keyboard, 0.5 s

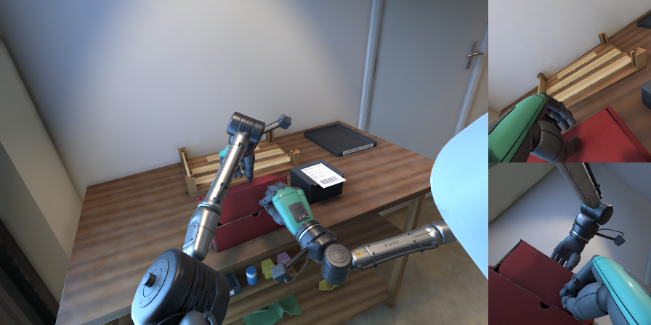R 13 402 529, -43 43 79, -17 -90 40, 0, tips 13 39 124, 21 47 125, 4 49 124, -12 57 121, -27 52 109. L -32 387 638, 6 99 10, 40 6 -91, 20, tips 16 -31 124, 21 -66 126, 4 -66 125, -12 -66 121, -27 -69 109. Base. Camera 507, -5 48 88, 100 10 0

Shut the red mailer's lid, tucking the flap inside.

R> d2 s3 z30 thumb 0 -20 1 index 2 21 1 middle 0 18 1 ring 0 9 0 little -1 15 1 L> f11 s2 i5 j3 z23 thumb -1 4 0
